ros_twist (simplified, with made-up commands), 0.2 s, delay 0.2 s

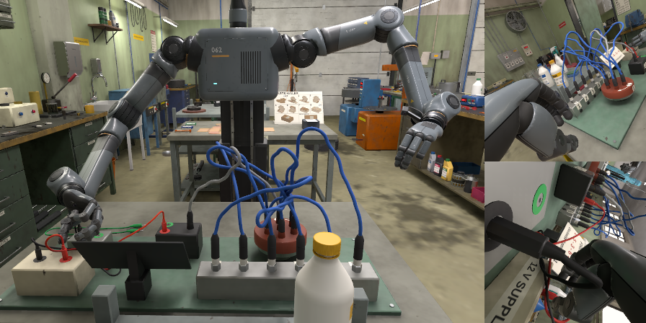R 659 -331 108, 95 6 -29, -4 100 6, 24, tips 17 26 123, 25 66 124, 6 67 124, -13 40 66. L 421 470 222, 17 -39 -90, -83 45 -35, 24, tips 16 -27 124, 25 -67 125, 6 -67 125, -13 -41 66. Base. Camera 1281 106 473, -96 -8 -28, -8 100 -1

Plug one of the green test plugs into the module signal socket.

right_twist: {linear: {x: -0.046, y: 0.000, z: 0.028}, angular: {x: 0.00, y: 0.00, z: 0.00}}
right_gripper: {position: 0.023}
right_thumb: {thumb_x: 0.001, thumb_y: 0.005, thumb_z: 0.000}
right_index: {index_x: 0.000, index_y: 0.000, index_z: 0.000}
right_middle: {middle_x: 0.000, middle_y: 0.000, middle_z: 0.000}
right_ring: {ring_x: 0.000, ring_y: 0.000, ring_z: 0.000}
left_twist: {linear: {x: 0.000, y: 0.000, z: 0.000}, angular: {x: 0.00, y: 0.00, z: 0.00}}
left_gripper: {position: 0.024}
left_thumb: {thumb_x: 0.000, thumb_y: 0.000, thumb_z: 0.000}
left_index: {index_x: 0.000, index_y: 0.000, index_z: 0.000}
left_middle: {middle_x: 0.000, middle_y: 0.000, middle_z: 0.000}
left_ring: {ring_x: 0.000, ring_y: 0.000, ring_z: 0.000}
cmd_vel: {linear: {x: 0.000, y: 0.000}, angular: {z: 0.00}}
